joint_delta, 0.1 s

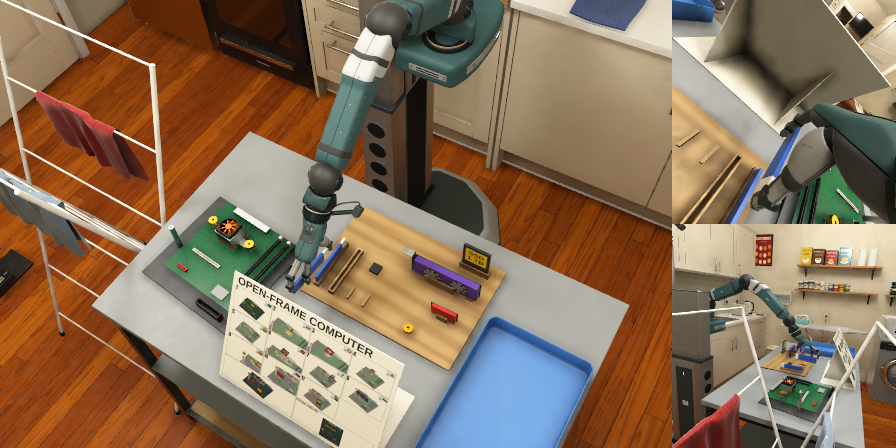R joints 89 56 75 13 0, 85 -702 115, 0 2 -100, 1 -100 -2, 96, tips 16 -14 121, 21 87 126, 4 130 110. Torso joints 750. Base. Camera 713 -1334 1547, -37 43 -82, 83 54 -9

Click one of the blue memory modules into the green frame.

R502500501500499496t499503501i500500500m500493503 B496500500
